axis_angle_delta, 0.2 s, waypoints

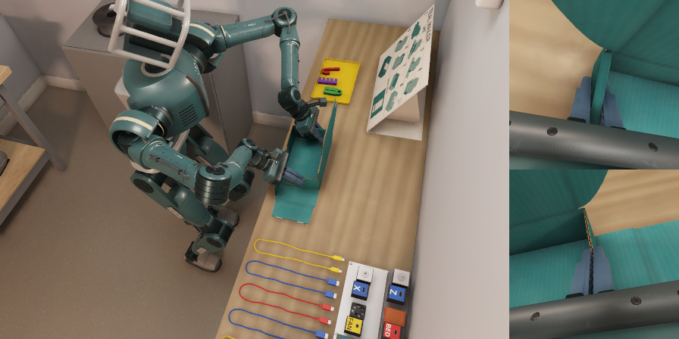R 493 -76 45, 85 4 -53, 4 -100 -1, 2. L 516 137 27, 57 2 -82, 4 -100 1, 10. Base. Camera 702 -816 1198, -26 52 -81, 94 33 -9

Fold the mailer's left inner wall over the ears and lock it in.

right position: 0.1 -0.1 -0.3; rotation: 0.69 -0.70 0.19 0.3; gripper: 0.0
left position: 0.2 0.4 -2.1; rotation: 0.46 0.24 0.85 0.9; gripper: 0.8
base: 0.0 0.0 0.0
